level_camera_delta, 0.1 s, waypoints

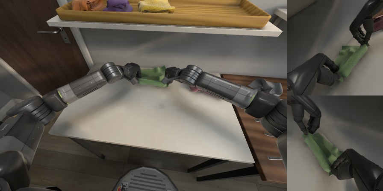R 133 488 491, -7 97 22, -27 -23 94, 0, tips 15 39 125, 19 52 126, 2 50 126, -13 47 122, -27 48 109. L -43 475 516, 18 94 29, -51 34 -79, 1, tips 19 -35 125, 24 -51 126, 7 -51 127, -13 -47 122, -28 -49 109. Base. Head 8 46. Camera 535, -1 78 62, 100 1 0

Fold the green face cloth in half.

R515485475509501503500t504531486i501481491m503490495r500500500l500500500 L495490480503498499499t500469486i495517492m498511494r500500500l500499500 B500500500 E501500
